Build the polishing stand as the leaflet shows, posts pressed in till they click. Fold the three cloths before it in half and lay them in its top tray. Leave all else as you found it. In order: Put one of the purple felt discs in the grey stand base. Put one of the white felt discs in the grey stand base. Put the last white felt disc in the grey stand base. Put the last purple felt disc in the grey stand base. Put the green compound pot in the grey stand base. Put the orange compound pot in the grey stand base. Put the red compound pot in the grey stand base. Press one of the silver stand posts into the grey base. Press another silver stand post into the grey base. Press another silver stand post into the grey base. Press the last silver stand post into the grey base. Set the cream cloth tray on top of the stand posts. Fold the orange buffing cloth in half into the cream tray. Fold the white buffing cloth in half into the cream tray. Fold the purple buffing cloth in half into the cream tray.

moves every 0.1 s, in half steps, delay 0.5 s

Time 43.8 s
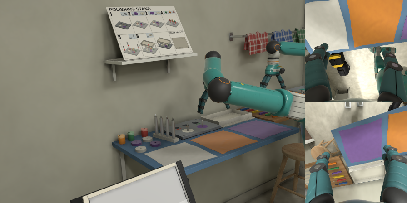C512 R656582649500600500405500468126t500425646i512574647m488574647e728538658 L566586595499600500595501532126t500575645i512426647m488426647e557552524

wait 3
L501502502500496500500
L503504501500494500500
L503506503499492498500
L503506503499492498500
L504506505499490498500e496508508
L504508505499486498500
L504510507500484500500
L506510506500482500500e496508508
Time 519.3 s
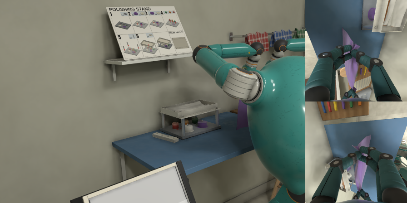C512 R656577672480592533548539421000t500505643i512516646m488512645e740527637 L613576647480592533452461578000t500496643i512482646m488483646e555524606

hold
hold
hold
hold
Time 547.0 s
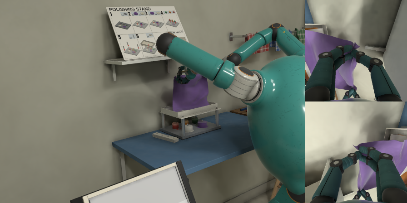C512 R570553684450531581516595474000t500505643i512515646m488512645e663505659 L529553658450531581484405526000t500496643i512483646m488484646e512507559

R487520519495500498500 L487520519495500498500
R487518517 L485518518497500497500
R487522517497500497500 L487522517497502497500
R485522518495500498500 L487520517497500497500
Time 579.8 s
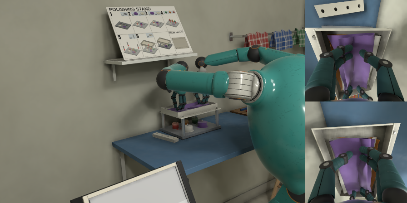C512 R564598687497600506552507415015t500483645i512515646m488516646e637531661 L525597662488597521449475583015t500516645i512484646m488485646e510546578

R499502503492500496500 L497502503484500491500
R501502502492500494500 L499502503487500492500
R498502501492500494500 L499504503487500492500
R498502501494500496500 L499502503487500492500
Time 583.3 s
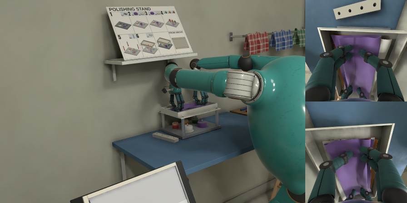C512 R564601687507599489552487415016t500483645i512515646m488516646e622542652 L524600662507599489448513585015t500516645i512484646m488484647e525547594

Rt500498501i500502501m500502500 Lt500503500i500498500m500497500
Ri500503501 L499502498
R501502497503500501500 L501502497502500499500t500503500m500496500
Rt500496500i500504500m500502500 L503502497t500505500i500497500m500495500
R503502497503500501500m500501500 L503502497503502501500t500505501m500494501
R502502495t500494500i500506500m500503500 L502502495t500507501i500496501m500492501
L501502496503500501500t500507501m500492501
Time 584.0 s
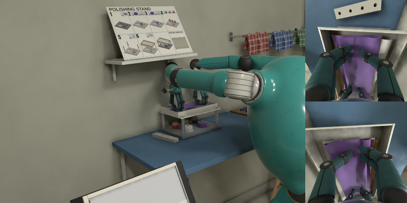C512 R564601687507599489552487416016t500483646i512516647m488516646e622542652 L525601662507599489447513584016t500517645i512484646m488484647e525547595

R501500497503500501500t500493501i500508501m500506501 L501502497t500507501i500495501m500492501
R501502497t500493501i500507501m500507501 L501502497501500502500t500507501i500495500m500493500
R504502499t500493501i500508501m500508501 L503502497503500501500t500507501i500493500m500494500
R504502499501500502500t500493501m500508501 L501502497503500501500t500507501i500493500m500495500
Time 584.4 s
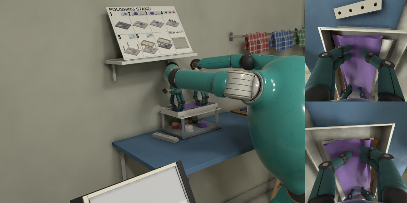C512 R564601686506599490552489416020t500481645i512518646m488517646e625541655 L525601661506599490448511585022t500520645i512481646m488481646e524548593

R503502497t500493501i500507501m500509501 L501502497503500501500t500507500i500494500m500496500
R501502497503500501500t500492500i500506500m500510500 L501502497t500507500i500495500m500496500
R501502497503500501500i500505500m500509501 L501502496503500501500t500506500i500499500
R501502497503500501500t500494500i500505500m500507500 Li500501500m500496500
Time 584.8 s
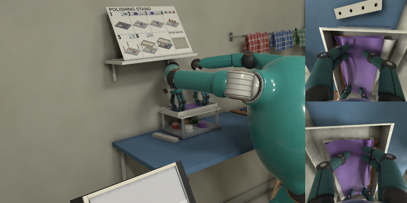C512 R565601685505600492553490416029t500476645i512523646m488520646e627539656 L526601660505599491448510585033t500526645i512477647m488473647e522548592

R501502497t500495500m500505500 L501502497501498502500t500499500i500501500m500501500
R501502497503500501500t500503500i500497500m500498500 L503502497501498502500t500496500i500503500m500503500
R503500497t500509499i500493499m500493499 L501502497503500501500i500501500
R503500497t500512498i500490498m500490499 L501502497t500499500i500499500m500501500
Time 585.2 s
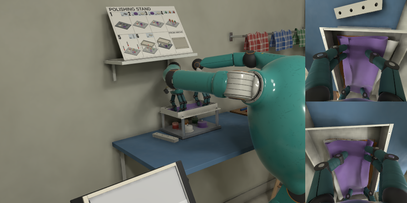C512 R565601685504600493553492415043t500470645i512530647m488529646e630538658 L526601660504600494448508585046t500532645i512470647m488469646e519548590

R501502497t500507499i500494499m500494499 L502502495t500503500i500495500m500498500
R501502497i500496500m500496500 Lt500502500i500497500m500499500
Rt500499500i500500501m500499500 L503502497t500505500i500494500m500496500
R501500497t500494501i500504501m500504501 L503502497t500505500i500496500
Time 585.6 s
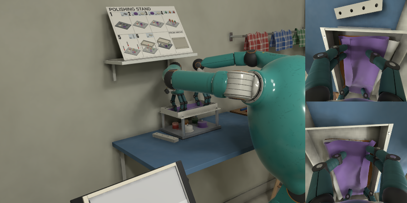C512 R565601684503600495553494415045t500469645i512530647m488531646e632537659 L526601659503600495447506585043t500531645i512472647m488469646e518548589

Rt500491502i500508501m500508501 Lt500505500
Rt500491502i500509501m500508501
R500500500t500494501i500508501m500507501
Rt500496500i500506500m500504500
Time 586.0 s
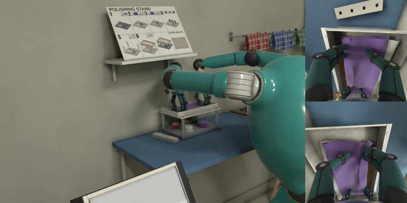C512 R566601683503600495553494415029t500478644i512523646m488523646e633537660 L527601658503600496447505585046t500532645i512469647m488469646e517548588

Rt500496500i500505500m500502500
Lt500501501
Ri500501500
Rt500498500i500498500
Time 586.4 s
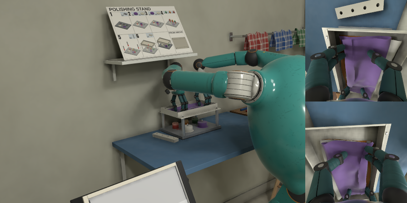C512 R566601683503600495553494415043t500470646i512529647m488530647e633536660 L527601658503600496447505585054t500537645i512466647m488466646e517548587

Rt500499500i500498500m500499500
R500500500501500502500t500503500m500498500 L500500500500500500500t500501500
R500496500503500503500t500507499i500496499m500495499 L500498500503500501500
R500492500506500504500t500511498i500493499m500492499 L498494501508500504500
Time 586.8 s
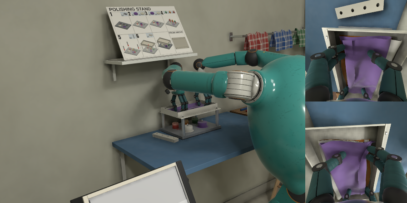C512 R566601683503600495553494415050t500467646i512534647m488533647e633536660 L527601658503600496447505585054t500537645i512466647m488466646e517548587

R500488500508502504500t500510498i500492499m500492499 L498492501511500507500i500499500m500499500
R502486499510502505500t500497501i500500501m500502501 L500488500514500510500t500499500
R501486497511500509500m500504501 L502488499516502509500
R501490497509500508500 L500490500513502506500
L500496500505500502500
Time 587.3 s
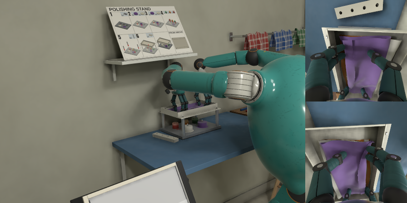C512 R566601683502600497553496415043t500470645i512531646m488530646e635536661 L527600658502600497447503585054t500537646i512466647m488466646e517548587

R500500500
L500502500
hold
hold
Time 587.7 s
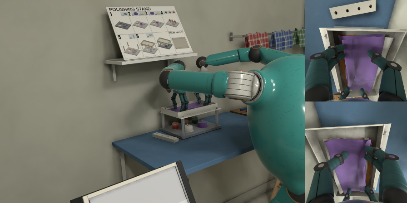C512 R566598683497600504552505415041t500471645i512529647m488529647e639532662 L527598658495600508448491585054t500536646i512465647m488465646e513546583

R500498500503500501500
R500496500505500502500 Lt500499500i500501500
R501492497508500506500 L498498501497500499500t500495499i500503500m500503500
R503488497511500507500m500501500 Lt500497500
R503486497513500508500 L501498502497500497500t500497500
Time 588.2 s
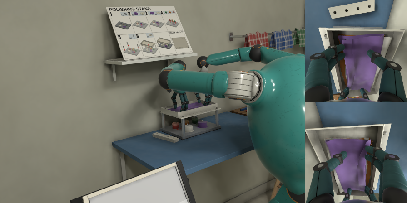C512 R566598683496600505552506415043t500469646i512530647m488529647e640531663 L527598658495599509448490585054t500536646i512465647m488465646e512546582

R502486495516500509500t500499500i500501500 L498500501497500497500t500498500i500503500m500503500
R502484495518500511500 L498500501495500498500t500497500m500502500
R501482497518500511500t500498500i500502500m500501500 L498500501t500494499i500505499m500505499
R505484496517500511500 L498500501495500498500t500499500i500501500m500501500
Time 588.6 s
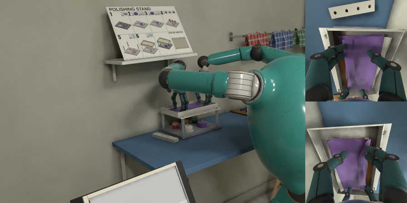C512 R566597683494599509552510415043t500469646i512530647m488529647e642530663 L527598658495600508448490585052t500535646i512466647m488465646e512546582

R506484494516500509500t500497500i500503500m500503500 L498500501495500498500t500496500i500504500m500503500
R509484489516500509500 L499500503494500496500
R514484485516500509500t500497500i500503500m500504500e520474497 L498500501492500496500t500496500i500505500m500504500
R515484482514500510500e520472495 L498500501492500496500t500495500i500505500m500504500
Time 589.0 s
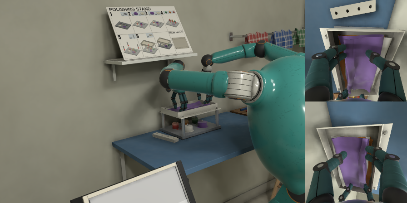C512 R567593682487597520551524417045t500469646i512530647m488530647e647525664 L526598658497600505448494585046t500532645i512469647m488469646e513546583

R517484482513500508500t500496500i500504500m500504500 L498502501492500494500i500505500m500508500
R517484482513500508500t500497500 L496502501492500494500t500496500i500505500m500504500
R517486482513500508500t500496500i500504500m500503500 L498504501492500496500t500496500i500505500m500504500
R515484482513500508500m500503500 L498502501492500496500t500496500i500505500m500504500
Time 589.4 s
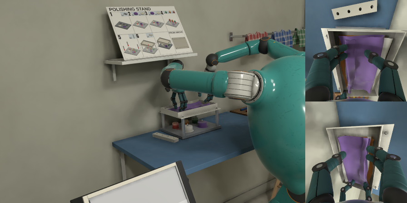C512 R568590681480593532548538421049t500466646i512533647m488532647e652521664 L526598659499600502448498585038t500527645i512472646m488472646e515546585

R517482482511500507500t500497500i500503500m500503500 L498504501492500496500t500496500i500505500
R517480482506500504500 L499506503495500498500i500503500m500504500
R518480483503500501500t500498500i500503500m500503500 L498510501497500499500i500501500m500501500
R516484486i500502500m500502500 L500508500497500499500t500495499i500503499m500503499
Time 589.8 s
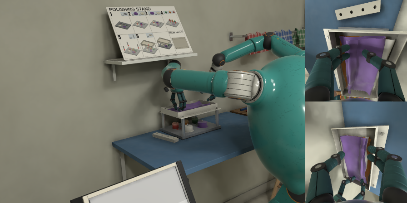C512 R571586677474587542545549426056t500463646i512536647m488536647e657515664 L526598659503600495448506585027t500522645i512478646m488478646e518546588

R513486487502500499500 L500508500t500499500i500501500m500501500
R508490491t500499500 Lt500496499i500504499m500503499
R505494496500500500500 L500504500t500501500i500499500m500499500
L500502500499500498500t500497499i500502499m500502499
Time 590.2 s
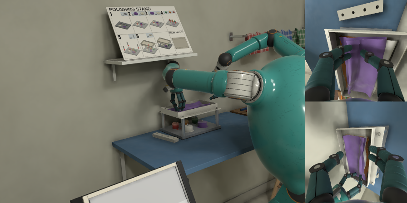C512 R574582673470582549543557430062t500460646i512539647m488539647e660512663 L525599659506599490448511585018t500518645i512483646m488482646e520547590

R502500499 Lt500496499i500502499m500502500
Lt500497499
hold
Li500501500
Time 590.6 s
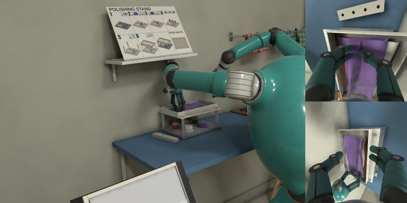C512 R577579671470581550543558431065t500459646i512540647m488540647e663510662 L525600659506599489448513585014t500515645i512485646m488484646e521547591

Lt500502501i500499501m500499500
L500502500501500502500
Lt500502501
L500504500m500499501
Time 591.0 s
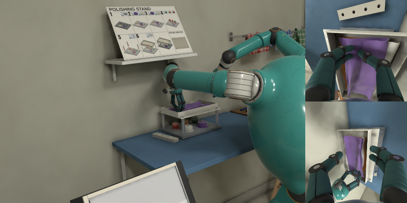C512 R578579670470581549543558431065t500458646i512540647m488540647e663510662 L525600659507599489448513585008t500512644i512487645m488485646e521548591

Lt500501501
hold
L500502500
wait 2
L501500497501500502500t500503500i500498500m500499500
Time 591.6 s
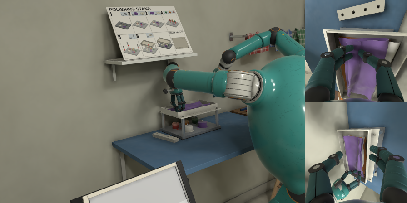C512 R578579670470581549543558431065t500458646i512540647m488540647e663510662 L525601659506599489448513585011t500513644i512486646m488484646e521548591

L502498495503500501500t500506500i500495500m500497500
L502498495503498501500t500507501i500494501
L503498497503498501500t500508501i500493501m500495500
L501500497503500501500t500507501
L501500497503500501500t500508500i500496500m500496500
L503500497503500501500
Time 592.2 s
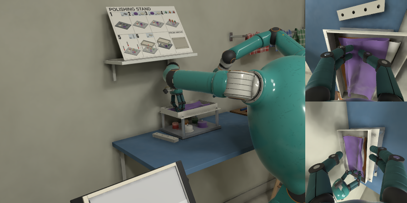C512 R578579670470582549543558431065t500458646i512540647m488540647e663510662 L526601658506599490448512585012t500514645i512486646m488484646e521548591

L503500497503500501500t500506500i500496500m500496500
L501500496503500501500i500497500
L501500496503500501500t500505500i500496500m500496500
L502502495t500502500
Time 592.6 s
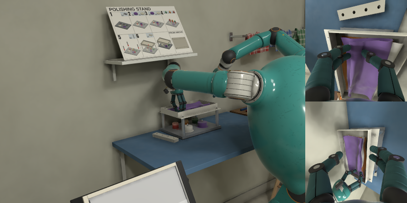C512 R578579670470582549543558431065t500458646i512540647m488540647e663510662 L526600657505600492447509584028t500524646i512479647m488479646e518548589

Li500497500m500497500
L501502497t500499500
L501502497
Li500499500
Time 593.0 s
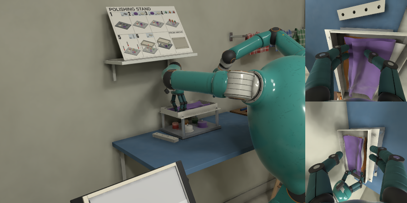C512 R578579670470582549543558431065t500458646i512540647m488540647e663510662 L526600657504600494447507585036t500529646i512476647m488475646e517547587

hold
Lt500499500
hold
R498500501t500501500i500499500m500499500 L500500500501500502500
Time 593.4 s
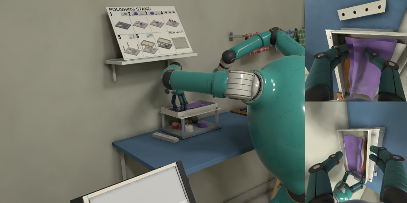C512 R578579670470582549543558431065t500458646i512540647m488540647e663510662 L527601656503600494447507585041t500530646i512473647m488472646e516548586

R496502501 L502498499503500503500
R495502504t500502500 L502496499506500504500
R491504505497500499500t500505500i500496500m500496500 L500494500510500505500
R487506506495500498500t500501500i500499500m500499500 L500492500513500506500
R486506509495500498500t500504500i500496500m500496500 L502490499515500507500
R486506509 L503488497516502509500
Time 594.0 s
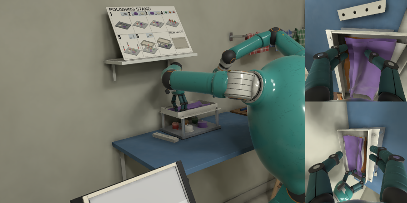C512 R577579671470582549543558431065t500458646i512540647m488540647e663510662 L527601656503600495447506585040t500529646i512472647m488472647e516548586

R486506509497500499500m500498500e486500496 L501490497518502511500
R485506507497500497500t500506499i500495499m500495499 L503492497518500511500i500501500
R484506510495500498500t500501500i500499500m500499500 L503492497516500509500
R484506510t500504500i500497500m500497500 L502490499516500509500t500499500m500501500
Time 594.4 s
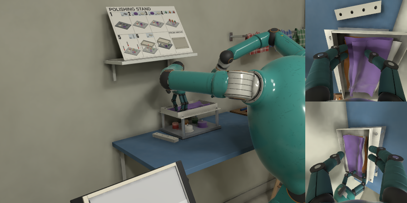C512 R575580672471583548543556429060t500461646i512538647m488538647e661511663 L527599656498600502447497585040t500529646i512472647m488472646e514547583

R486508509497500497500i500498500m500498500 L503494497517500511500
R484508508495500498500t500505500i500495500m500495500 L503492497518500511500i500501500
R480512509495500498500t500504500i500495500m500495500 L503488497518500509500t500495499i500504499m500503499
R479516512492500496500t500505500i500495500m500495500 L503486497518500509500t500499500i500501500m500501500
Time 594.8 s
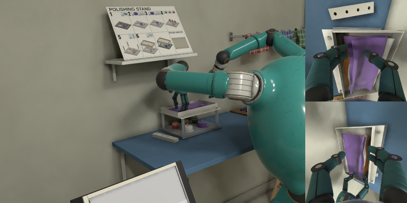C512 R572581674472585545544553428051t500466645i512534647m488534646e659511662 L527597656490598516449481584040t500529646i512472647m488472646e509546578

R477514514492500496500t500505500i500495500m500495500 L503488497517500511500t500496499i500503499m500503499
R477516512492500496500t500505500i500495500m500495500 L501490502514500510500t500498500i500502500m500501500
R479518513492500494500t500505500i500495500m500495500 L497494510508500506500t500496500i500504500m500504500
R479518513492500494500t500505500i500495500m500495500 L493498517505500502500t500496501m500503501
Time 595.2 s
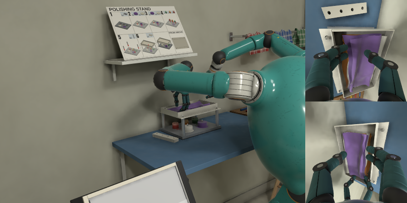C512 R569583676474587542545550426045t500469645i512531647m488531646e655513662 L528595656483594528451467580038t500528645i512473647m488473646e507545573

R479518513492500496500t500504500i500495500m500495500 L491500522t500496501i500504501m500503501
R479520513494500496500t500505500i500495500m500495500 L491502524503500501500t500496500i500504500m500504500
R480518515494500496500i500495500m500495500 L491502524t500496500i500504500m500505500
R484520514492500494500t500501500i500499500m500499500 L490504520498500501500i500504500m500505500
